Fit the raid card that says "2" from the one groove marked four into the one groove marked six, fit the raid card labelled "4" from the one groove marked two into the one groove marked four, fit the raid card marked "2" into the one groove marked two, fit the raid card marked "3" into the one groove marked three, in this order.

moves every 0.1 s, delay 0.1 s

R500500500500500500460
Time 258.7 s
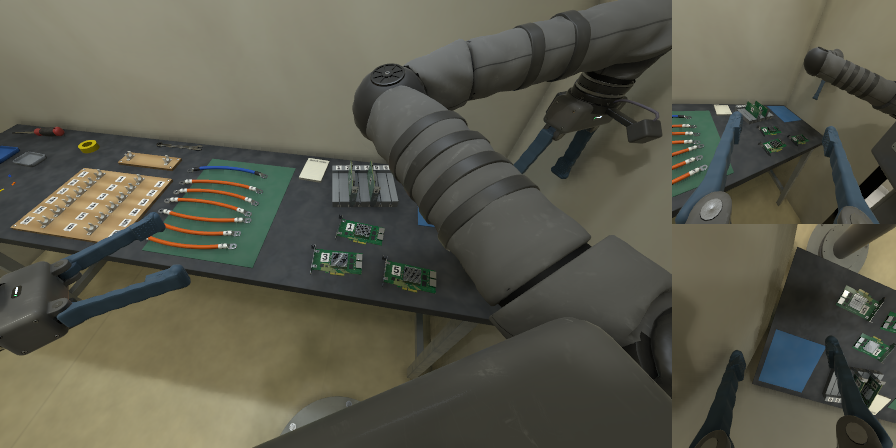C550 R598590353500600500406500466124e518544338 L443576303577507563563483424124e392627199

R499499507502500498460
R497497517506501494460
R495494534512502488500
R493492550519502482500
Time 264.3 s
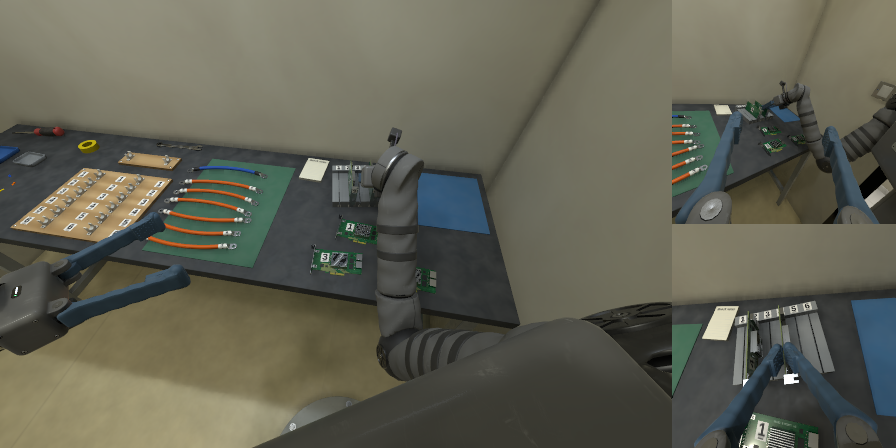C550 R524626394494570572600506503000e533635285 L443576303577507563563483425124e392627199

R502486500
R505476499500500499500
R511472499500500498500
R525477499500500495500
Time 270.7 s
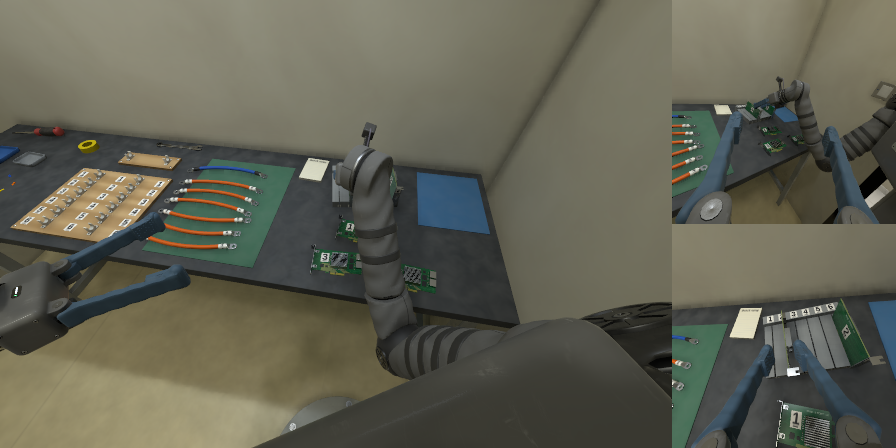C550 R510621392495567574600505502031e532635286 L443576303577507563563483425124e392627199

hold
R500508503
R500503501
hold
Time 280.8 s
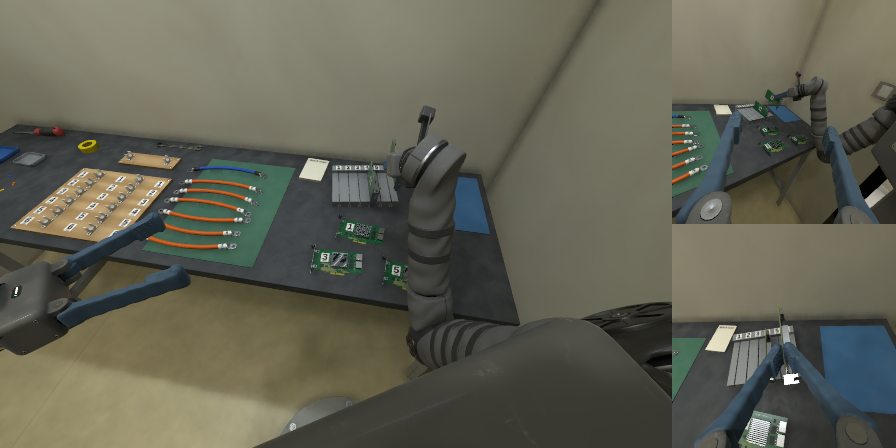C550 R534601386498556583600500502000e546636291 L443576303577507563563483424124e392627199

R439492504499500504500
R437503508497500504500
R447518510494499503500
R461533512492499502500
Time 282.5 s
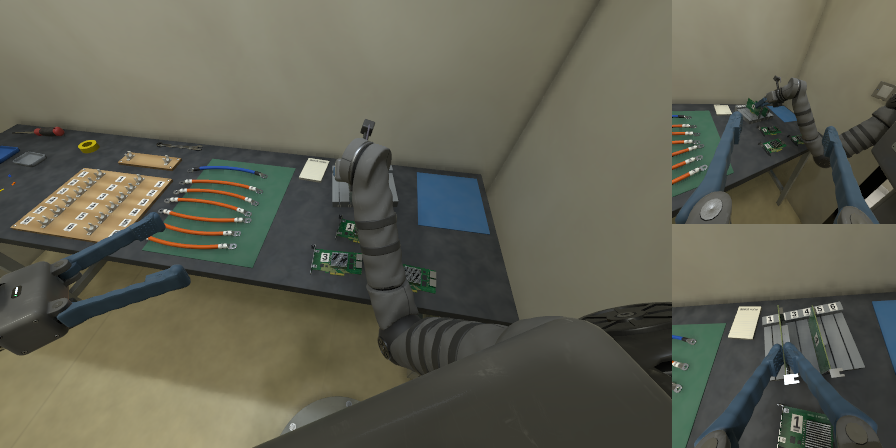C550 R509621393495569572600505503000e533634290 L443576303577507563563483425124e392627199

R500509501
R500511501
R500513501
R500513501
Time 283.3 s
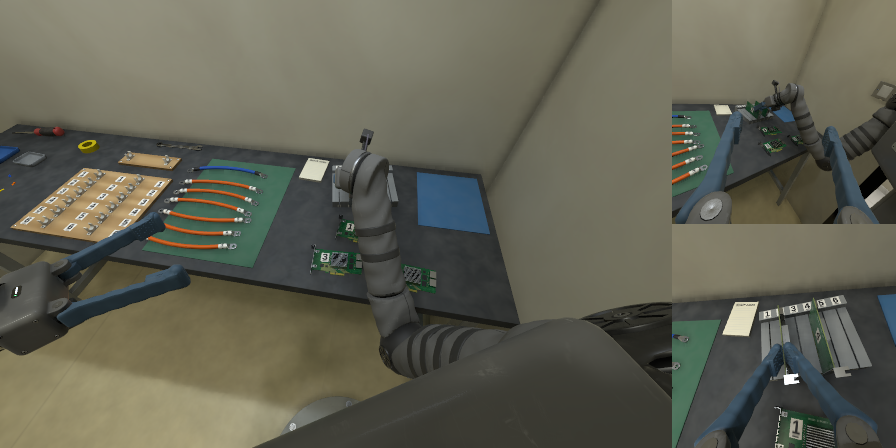C550 R509626393495569572600505503000e534635286 L443576303577507563563483425124e392627199

hold
R500501500500500500517
hold
hold
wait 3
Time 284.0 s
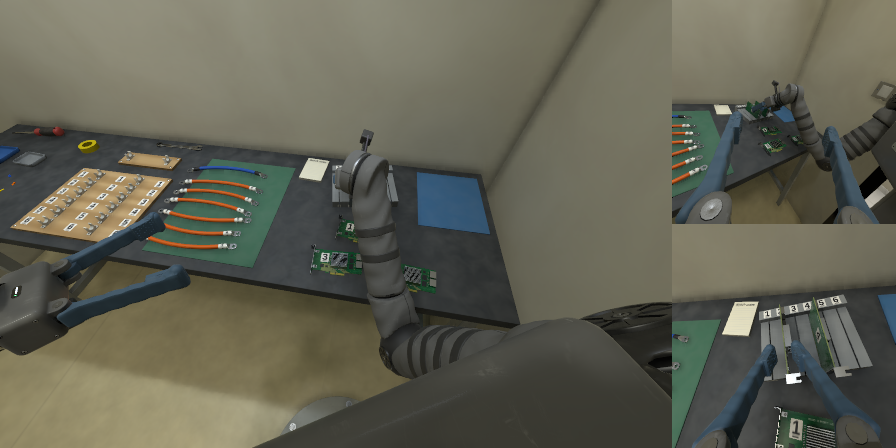C550 R509626393495569572600505503023e534635286 L443576303577507563563483425124e392627199

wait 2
R501490499500500500529
R502478497
R502460495500500499500
R499447496501499498500
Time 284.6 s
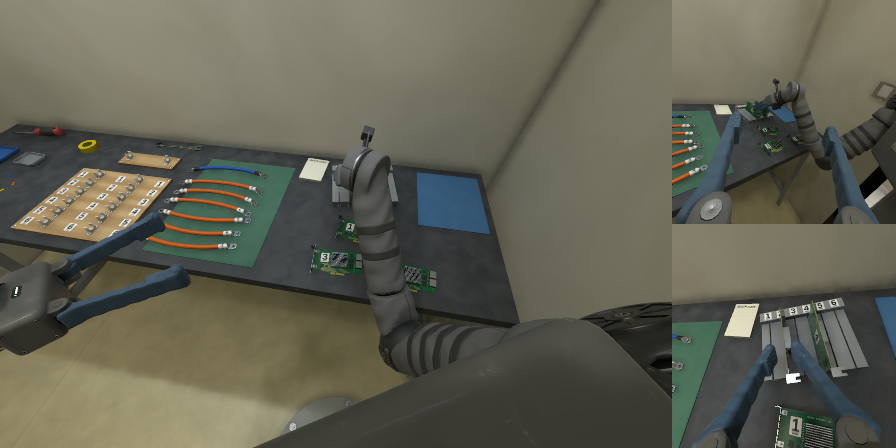C550 R510619392495569572600505503044e533634289 L443576303577507563563483424124e392627199

R489441508504497492500
R477441523508493486500
R465447538511490479500
R457452546515488475500
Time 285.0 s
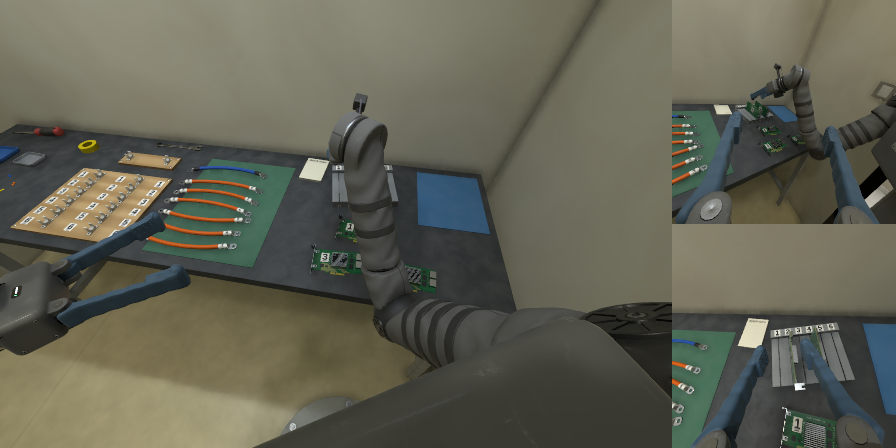C550 R502601400500563578599488510052e530626302 L443576303577507563563483425124e392627199

R452455550518486471500e492471535
R448456551521484468500e496473532
R445456550524483466500
R443457548526481464500
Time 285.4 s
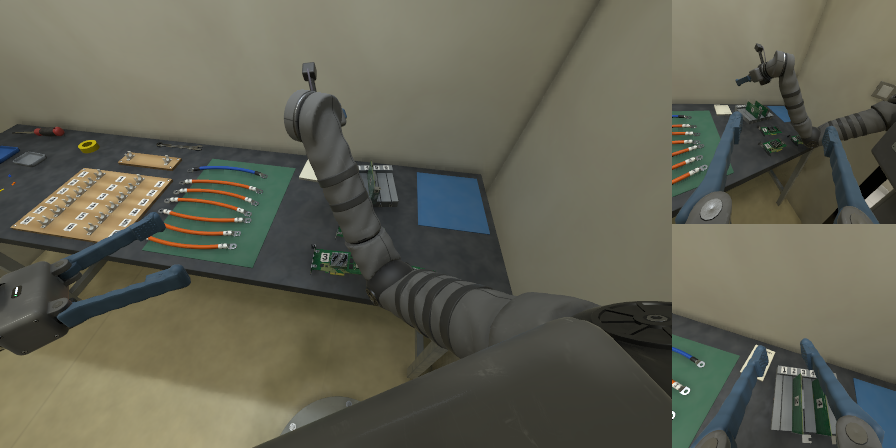C550 R486587416505543590586452518052e527617313 L443576303577507563563483425124e392627199

R441459543529479463500
R443463539531477462500
R446469532532476462500
R449475525533475463500
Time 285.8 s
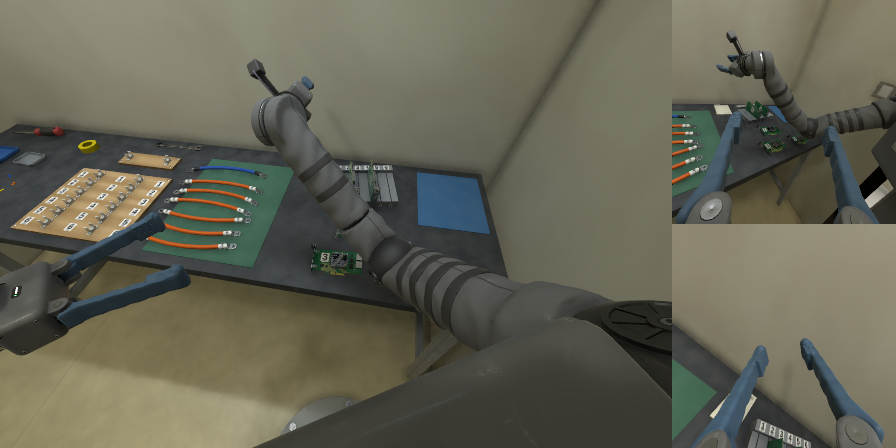C550 R471576427497516599559420514052e529611320 L443576303577507563563483425124e392627199

R455484515534473465500
R460490506534471466500
R466498497534470467500
R471504489533469467500
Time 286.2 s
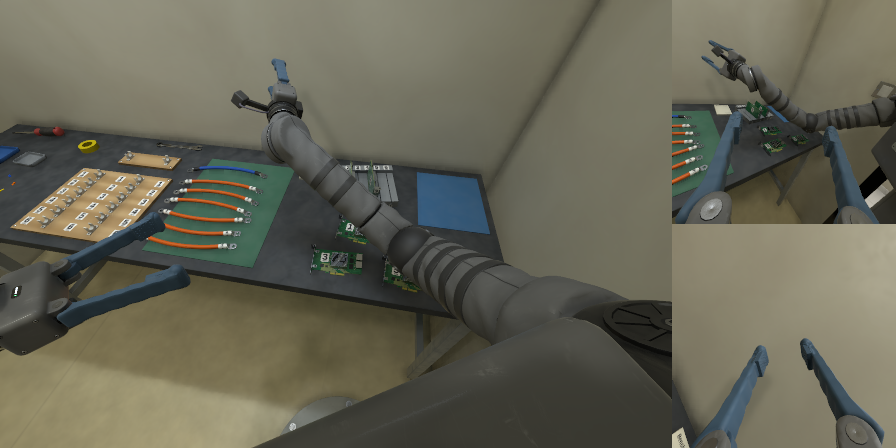C550 R458570430470485594523403492052e542610325 L443576303577507563563483425124e392627199

R476510481531468466500
R481514475530467465500
R486518469529467464500
R490521467527469465500
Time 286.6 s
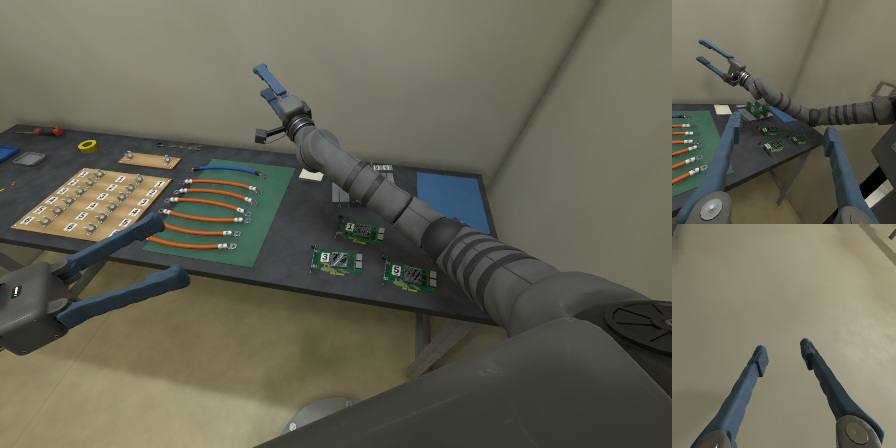C550 R451573424434474571495408461052e559606329 L443576303577507563563483425124e392627199

R495518473519477474500
hold
R499507492504493493500
hold
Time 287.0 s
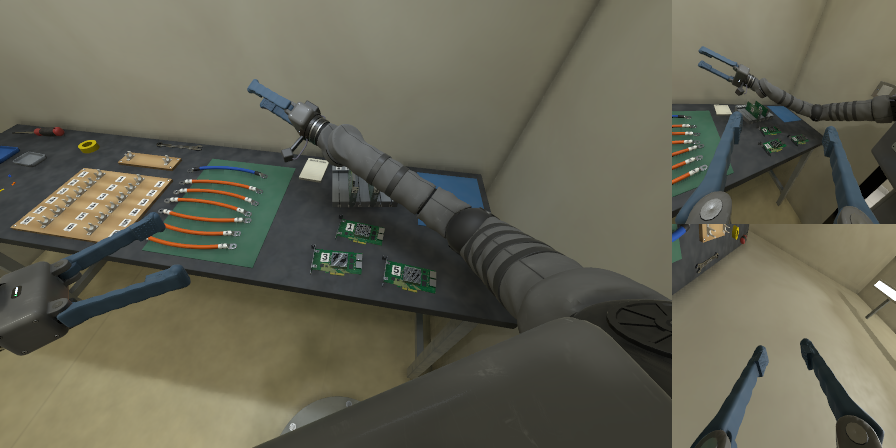C550 R450577418417480552485418444052e567603331 L443576303577507563563483425124e392627199

hold
hold
R499507486509490489500
R500514473517481478500
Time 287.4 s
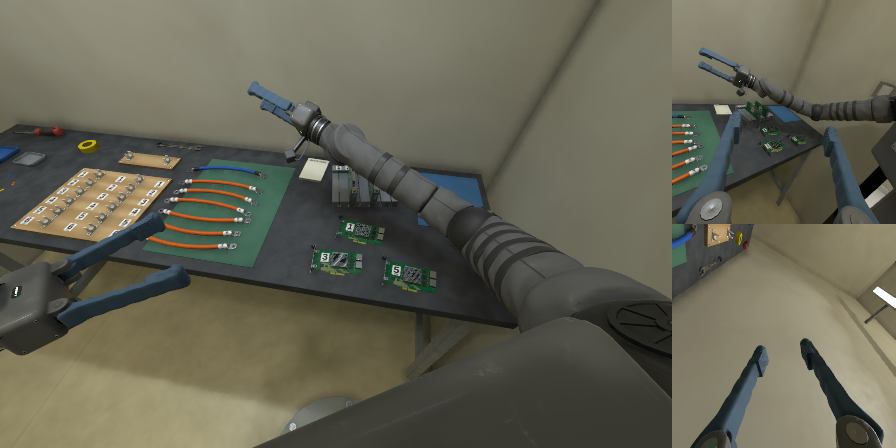C550 R449578416413483547483422440052e568602331 L443576303577507563563483425124e392627199

R503520462524474469500
R505525457527471466500e524467514
R508527453529469465500
R512529452530469464500
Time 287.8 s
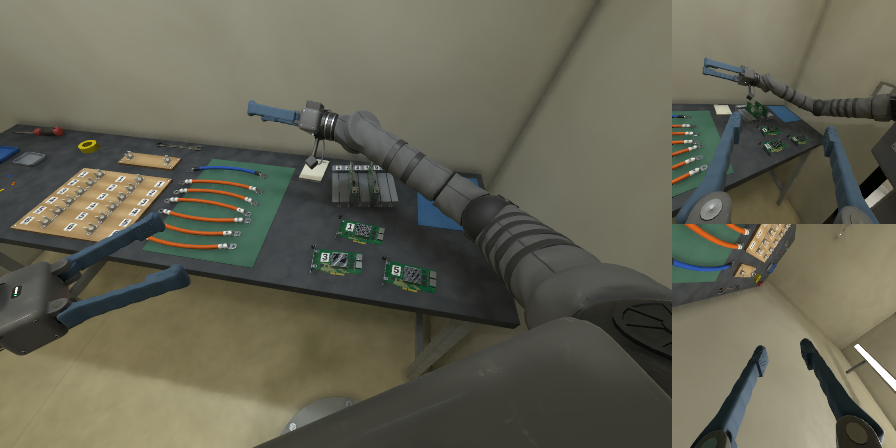C550 R450584404402503520481446418052e575594335 L443576303577507563563483425124e392627199

R516530451530468464500
R519531451530468464500
R522532452529468465500
R524532452529467465500
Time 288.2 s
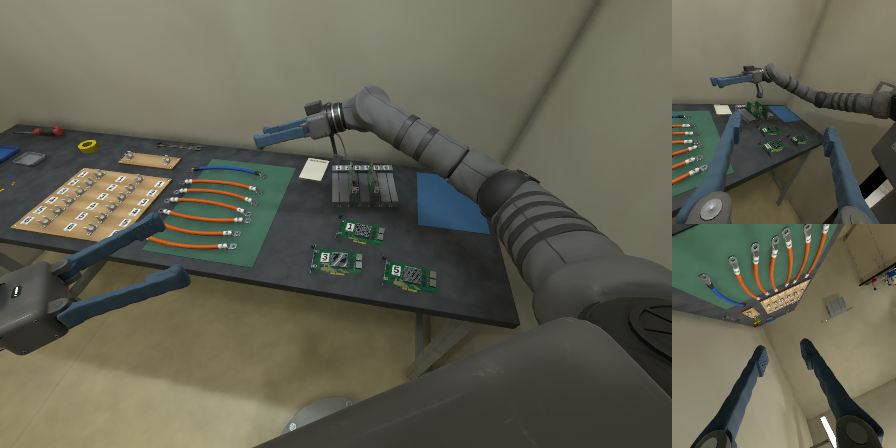C550 R456594389407537494499481402052e579583339 L443576303577507563563483424124e392627199

R527533453529467465500
R530533453530467465500e500463511
R534533454530467465500
R537532455530468465500
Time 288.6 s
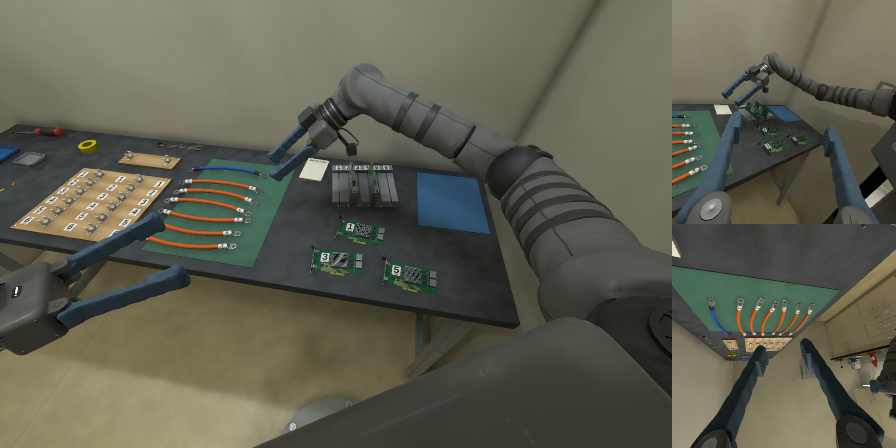C550 R464604374431571484531508405052e579573342 L443576303577507563563483424124e392627199

R540532456531468465500
R541532456531468466500
R543532456531467467500
R545531457532467467500
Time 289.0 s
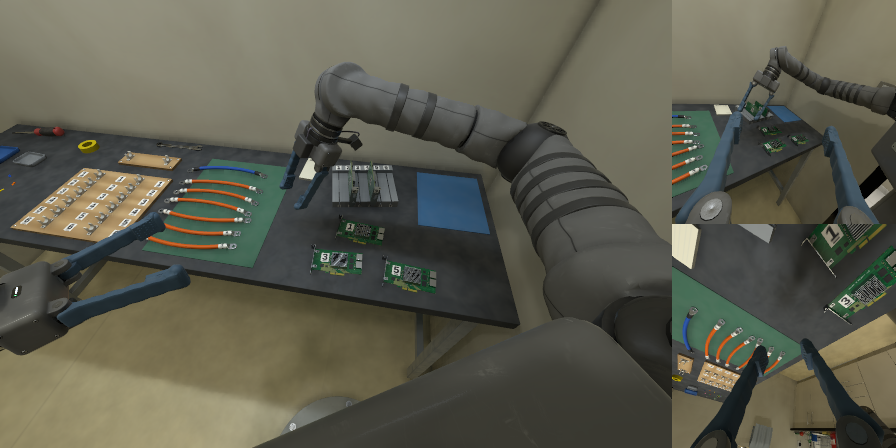C550 R477614360466594495566520428052e580565343 L443576303577507563563483424124e392627199

R546530457532466469500
R546529457532466471500
R543527460530468474500
R539524463526470478500
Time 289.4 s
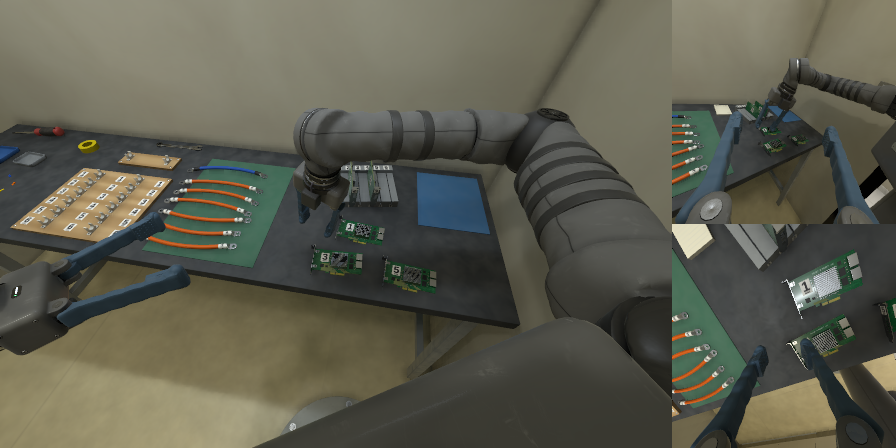C550 R492624347493597522592515463052e579561344 L443576303577507563563483424124e392627199

R533519469522475481500
R527515474517479485500
R517509483511486490500
R509505491
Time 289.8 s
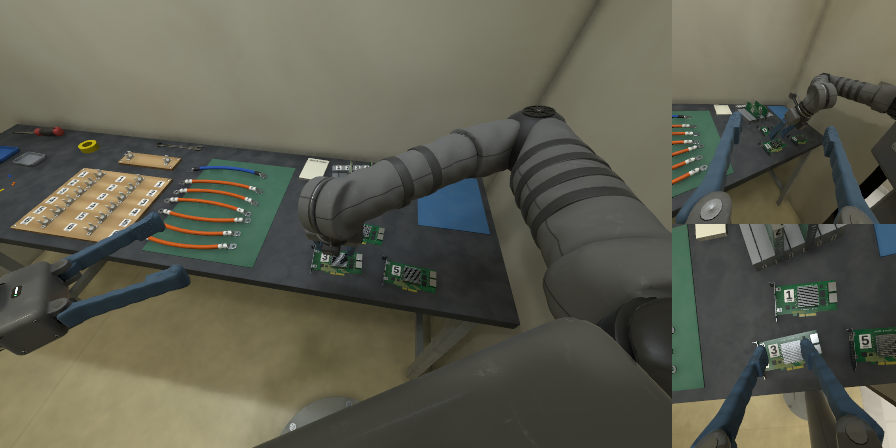C550 R501629338502591542599503489052e576561345 L443576303577507563563483424124e392627199

hold
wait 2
R500500499500500500500
hold
hold
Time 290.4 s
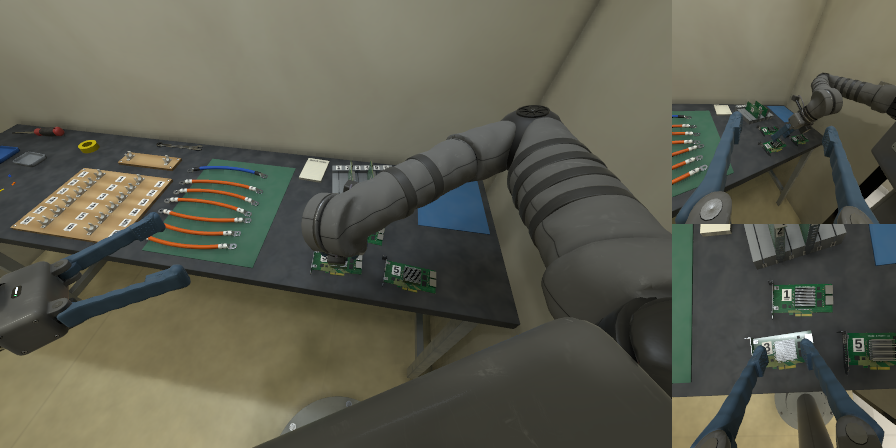C550 R502630337502590544600502492052e575561345 L443576303577507563563483425124e392627199

R500506500
R499513500
R499519500
R499522500
